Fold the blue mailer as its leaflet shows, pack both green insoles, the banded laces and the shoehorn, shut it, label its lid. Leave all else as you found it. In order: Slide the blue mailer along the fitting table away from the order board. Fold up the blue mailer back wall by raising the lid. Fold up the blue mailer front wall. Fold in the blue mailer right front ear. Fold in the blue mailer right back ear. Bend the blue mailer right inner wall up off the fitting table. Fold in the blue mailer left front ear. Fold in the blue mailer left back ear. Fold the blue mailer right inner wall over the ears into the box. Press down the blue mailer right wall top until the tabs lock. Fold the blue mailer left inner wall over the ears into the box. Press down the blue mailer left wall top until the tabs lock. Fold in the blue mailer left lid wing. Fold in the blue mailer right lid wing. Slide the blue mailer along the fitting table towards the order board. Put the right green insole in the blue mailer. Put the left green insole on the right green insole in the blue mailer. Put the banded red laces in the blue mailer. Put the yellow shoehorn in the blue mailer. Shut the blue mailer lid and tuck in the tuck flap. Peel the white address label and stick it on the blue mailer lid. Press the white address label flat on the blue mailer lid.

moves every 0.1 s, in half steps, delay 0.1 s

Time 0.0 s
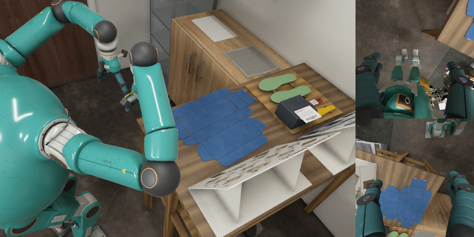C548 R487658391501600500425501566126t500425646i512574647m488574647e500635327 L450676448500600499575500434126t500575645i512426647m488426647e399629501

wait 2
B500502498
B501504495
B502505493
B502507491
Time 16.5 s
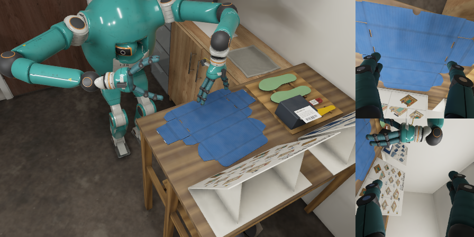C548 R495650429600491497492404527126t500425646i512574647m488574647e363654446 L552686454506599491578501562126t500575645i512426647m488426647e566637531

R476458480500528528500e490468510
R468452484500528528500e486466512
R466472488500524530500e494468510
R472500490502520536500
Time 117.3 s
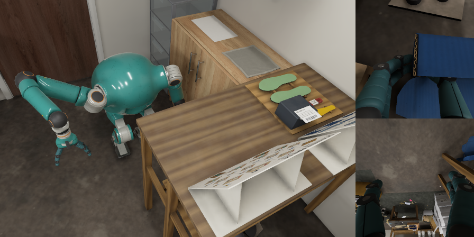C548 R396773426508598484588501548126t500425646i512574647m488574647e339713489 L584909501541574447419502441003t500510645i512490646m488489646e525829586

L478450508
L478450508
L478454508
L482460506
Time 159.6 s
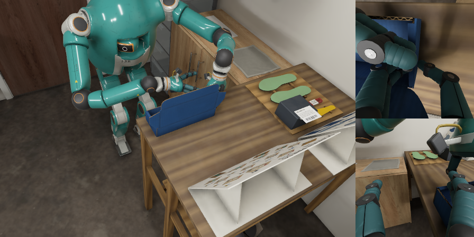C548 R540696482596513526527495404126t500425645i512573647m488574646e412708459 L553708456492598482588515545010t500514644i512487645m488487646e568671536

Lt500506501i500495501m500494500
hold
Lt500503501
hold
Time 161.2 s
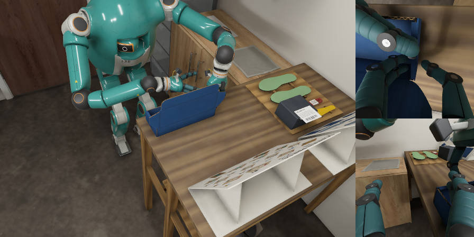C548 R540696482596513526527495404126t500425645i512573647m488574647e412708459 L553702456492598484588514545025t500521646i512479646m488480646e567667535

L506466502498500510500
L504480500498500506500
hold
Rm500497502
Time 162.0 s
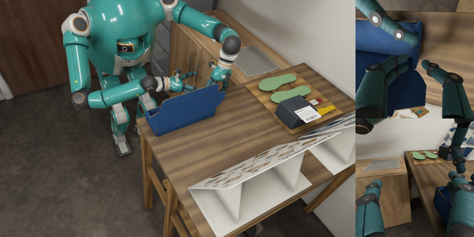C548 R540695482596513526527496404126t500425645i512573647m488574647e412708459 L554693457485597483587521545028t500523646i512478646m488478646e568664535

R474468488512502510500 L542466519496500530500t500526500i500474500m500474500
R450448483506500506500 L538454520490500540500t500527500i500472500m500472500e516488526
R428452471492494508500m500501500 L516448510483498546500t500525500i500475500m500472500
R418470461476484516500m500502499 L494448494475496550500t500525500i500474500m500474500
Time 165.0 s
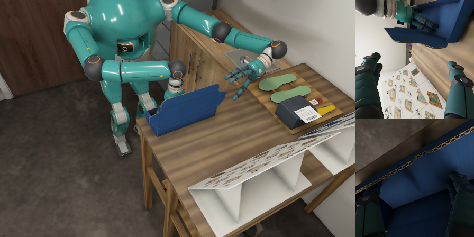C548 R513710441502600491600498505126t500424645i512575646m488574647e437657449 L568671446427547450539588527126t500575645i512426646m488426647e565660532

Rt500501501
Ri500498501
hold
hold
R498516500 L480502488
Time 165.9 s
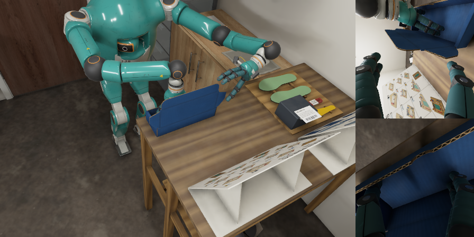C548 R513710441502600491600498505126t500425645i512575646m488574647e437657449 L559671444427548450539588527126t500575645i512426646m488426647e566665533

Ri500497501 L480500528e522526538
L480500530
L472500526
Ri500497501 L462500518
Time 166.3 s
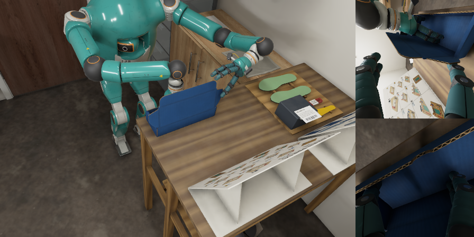C548 R513710441503600491600498505126t500424645i512575647m488574647e436657449 L554671450428548450539588527126t500575645i512426646m488426647e570672541

L456500509
Rt500503502 L454500493
L456500479500502502500t500497502
L464500466
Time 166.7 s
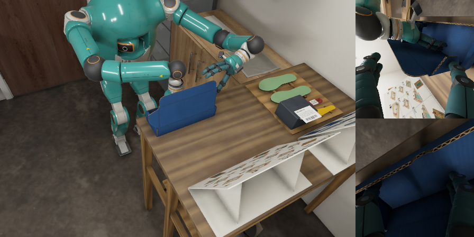C548 R513710441503600491600498505126t500424645i512574647m488574647e436658449 L545671451428548450539588527126t500578644i512426646m488426647e571677544

Ri500497501 L471502456t500496502
Rt500503501 L483502454t500495502
Ri500496501 L493502458t500495502
Rt500503501 L500500472
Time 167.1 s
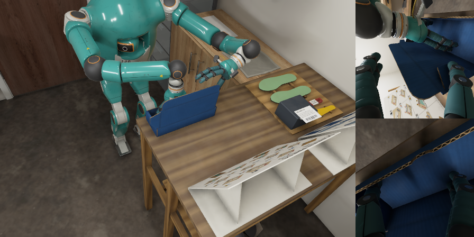C548 R513710441502600491600498505126t500424645i512575646m488574647e437657449 L540671443427548451539588527126t500576645i512426646m488426647e567675537

L502502490
L502502510
R500514500i500495502 L504500524
R500494498500490502500t500504502 L512500536
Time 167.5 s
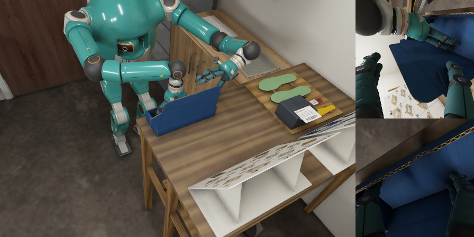C548 R513710441502600491600498505126t500424645i512575646m488574647e437657449 L540671442427547451539588527126t500573646i512426646m488426647e566675535

R500466492500478500500 L525502544500500500500
R492426486500466500500t500502501i500496502 L537502544t500501499
R476400480502460498500t500498499i500502500e474444490 L543502541502500496500t500502499
R442412469510462486500i500503499 L541508546508500490500
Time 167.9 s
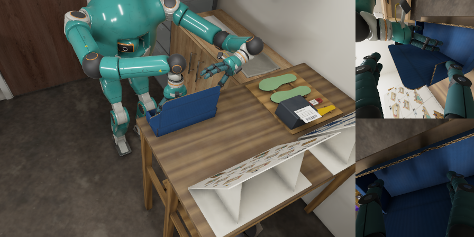C548 R512699439503600491597499524126t500428647i512570648m488574647e436654449 L546671451427548450539588527126t500573646i512426646m488426647e570677543

R409434457522468472500i500503499 L535516550514502482500e522480538
R393452449531474458500 L514524538522502468500
R399456445537480446500 L498534522529502456500
R429452445539490432500 L486540506533504450500
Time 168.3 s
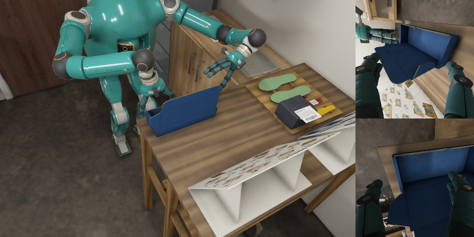C548 R494685430527596510586471542126t500426646i512573647m488574647e413651442 L552675460437565458554576537126t500574646i512426646m488426647e574673549

R467444442539502424500 L482540496533504450500t500501500
R497450426535508430500 L474540490531502450500
R511460408529510440500 L466538484529500452500
R517476418519510456500e526522498 L454530473522498460500
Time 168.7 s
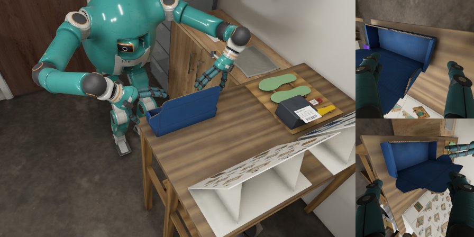C548 R488673416570564531558423527126t500425646i512574647m488574647e392661442 L548684460466592478577540549126t500575646i512426646m488426647e571664541

R515488438512508472500 L444522465514494468500e459470440
R512494468506504486500 L440516461510492474500e457464447
L440516461510492474500e449468443
L440520461510492476500e441480441
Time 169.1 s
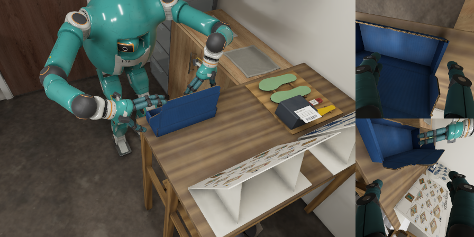C548 R491670405582547533543412518126t500425646i512574647m488574647e398664441 L537689453490599488582515556126t500575646i512426646m488426647e563658528

L444526465508492478500
L462536476504488484500
R500502500 L480552492502484492500
L494554502502476498500
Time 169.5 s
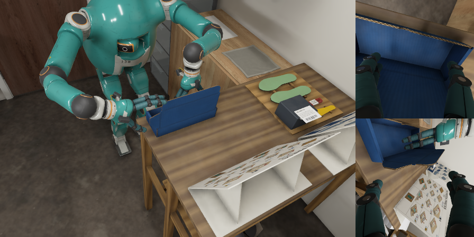C548 R491670405582547533544412518126t500425646i512574647m488574647e398665441 L527696446505600493578501563126t500575646i512426646m488426647e551656518

L496548506500470500500
L496538506498470502500
L498528506500474502500
L500514504500484500500
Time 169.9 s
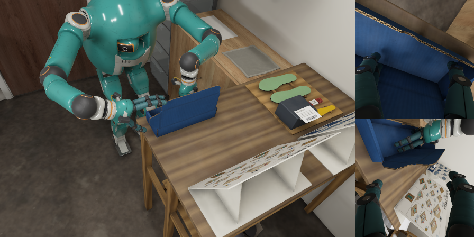C548 R491671405582547533544412518126t500425646i512574647m488574647e398665441 L526705448506600494564501577126t500575646i512426646m488426647e551662518

L498504502500494500500
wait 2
R500500500
hold
L502508498
L504518496500502500500
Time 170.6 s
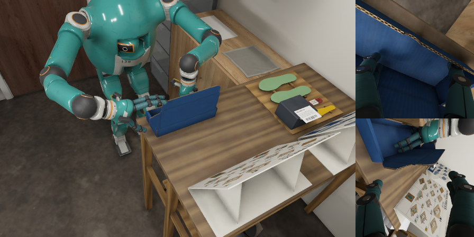C548 R491671405582547533544412518126t500425646i512574647m488574647e398665441 L526706448506600495560501580126t500575646i512426646m488426647e551663518

R512500506 L504526494
R532500516500502500500 L502528496500502500500
R540500528 L500522498
R528500536500502500500 L502518500
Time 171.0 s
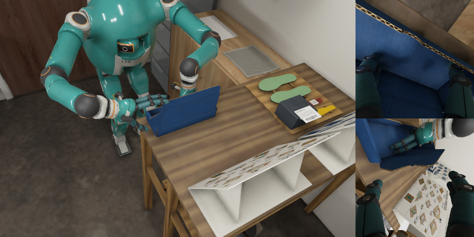C548 R494670407582547532544412517126t500425646i512574647m488574647e399665441 L526710447506600494561501580126t500576645i512426646m488426647e551665518

R510502538 Lt500498500
R492500532
R486500532
R490500536t500499500 Lt500497501
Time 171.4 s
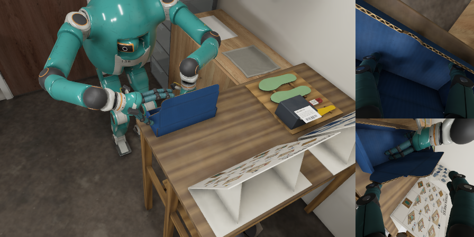C548 R497670414582547531544412517126t500425646i512574647m488574647e395668442 L526711447506600494561501580126t500577644i512426646m488426647e551665518

R500500540 Lt500496502
R513500542
R524500538e498498500 Lt500495502
R536500530t500503501e514496498 Lt500495502
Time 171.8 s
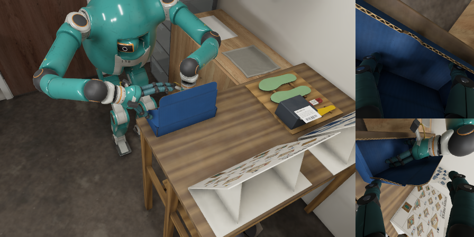C548 R496670423583547531543412518126t500423645i512574647m488574647e390669443 L526711447506600494561501579126t500577644i512426646m488426647e551665518

R546500517e530496498 Li500501501
R552500505t500504501 Lt500494503
R550502493t500504501 L500516500
R544502481t500504501
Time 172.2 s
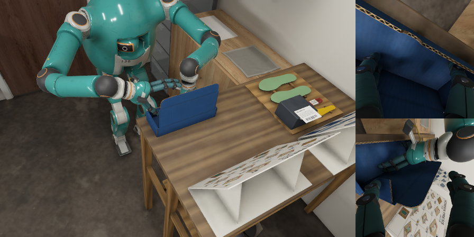C548 R504670427582547531544412518126t500423645i512574647m488574647e395668442 L527710447506600494561501580126t500577645i512425646m488426647e551665518

R532502480t500504501
Lt500494503
R496500502
R476500510t500502501 Lt500494502
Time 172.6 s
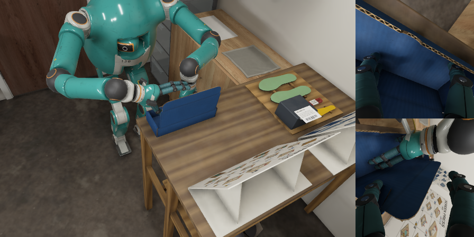C548 R511670425582547532544412517126t500426645i512574647m488574647e403668442 L527710447506600494561501580126t500576645i512425647m488426647e551665518

R456500511t500501501 Lt500494502i500502501
R440502499t500500501 Lt500494502
R430502485502500500500t500499500
R428504473506500502500t500498500 Li500503501
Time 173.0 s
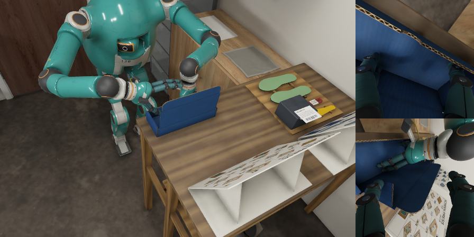C548 R502670426583547531544412517126t500427646i512574647m488574647e393669442 L527710447507600495561500580126t500576645i512425647m488426647e551665518

R434502471510500504500t500498499e460492504 Lt500493502
R448502475510500504500
R466502482508500504500
hold
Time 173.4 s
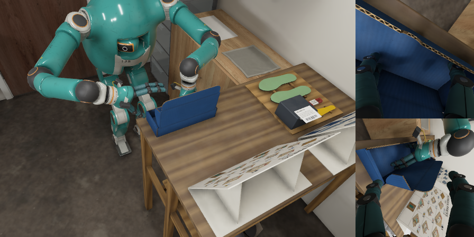C548 R488670421582547533545412512126t500425646i512574647m488574647e384668443 L527710447506600494561500580126t500576645i512425646m488426647e551665518

R498502496
Li500504501
Lt500492503
hold
R502502498
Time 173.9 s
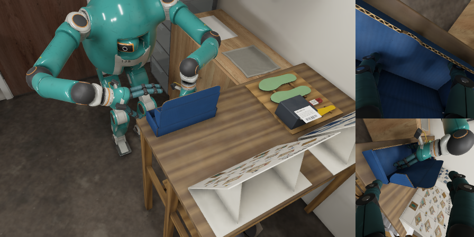C548 R486670420581547534546412511126t500425645i512574647m488574647e384668444 L527711447507600495561500580126t500576645i512425646m488426646e551665518

Li500505502
R502504496 Lt500492504
Lt500491504
R502502498
hold
R500502500502502502500t500505500i500496500m500496500 Li500506503
R488514508514508508500m500495500 L500512500
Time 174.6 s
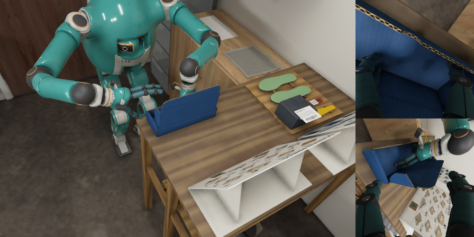C548 R487671420581547534546412511126t500425645i512574647m488574647e384668444 L527710447507600495561500580126t500576645i512425646m488426646e551665518

R472526516528516514500t500505500i500496500m500495500 L504508500
R454540525542526521500t500504500i500496500m500496500 L520508496
R442548533552532527500t500503501i500498500 L540508494
R436554539558536531500t500512503i500491502m500491502e416486531 L556510493
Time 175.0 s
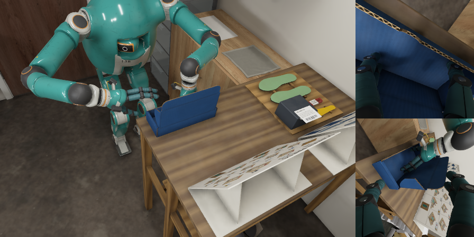C548 R481676423581548534555417488120t500431646i512568647m488568647e376669446 L528710447506600495561500580126t500573646i512426647m488426646e551665518

R436556539562536531500t500502501i500498500m500498500e420476533 L564512493
R436556539562536531500t500512502i500490502m500490502 L568512493498498500500t500497500
R438556539562536531500t500498499i500501499m500500499 L568512491t500498500
R438554537562536533500t500495498i500504499m500504499 L568512491t500499500
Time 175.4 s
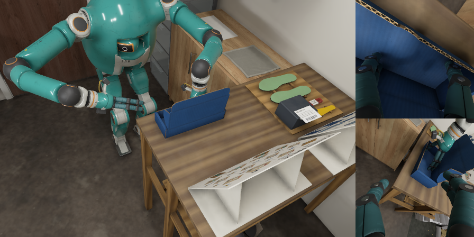C548 R467687432579551534561446441107t500438648i512563648m488562648e359665453 L539710446507600496560499580126t500571647i512427647m488426646e553663519

R440552535558534531500i500506498 L568512493t500500501
R450544529548528525500 L568512493t500501500i500503501
R462534522536520520500 L568512493
R482518512518510510500 L566512493t500501499
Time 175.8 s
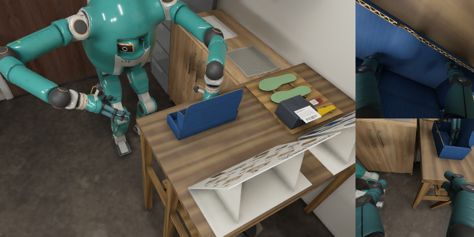C548 R454698440576553537549490413115t500434646i512566647m488565647e348659460 L552710444507600495560500580126t500572647i512427647m488426647e554662520

R494506502506504504500 L566510493500498500500t500501499
L564510493t500501499i500502500
R502500498 L556510495
L534510498t500502500
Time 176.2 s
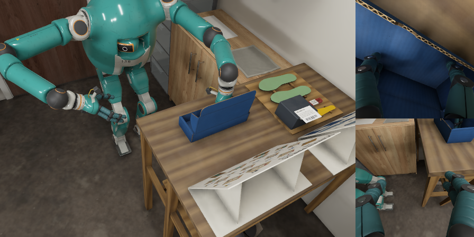C548 R451700441576553538545500411116t500433646i512566647m488566647e347657462 L565710443506600496559500581126t500573646i512426647m488426647e553660519

hold
L506508500
hold
hold
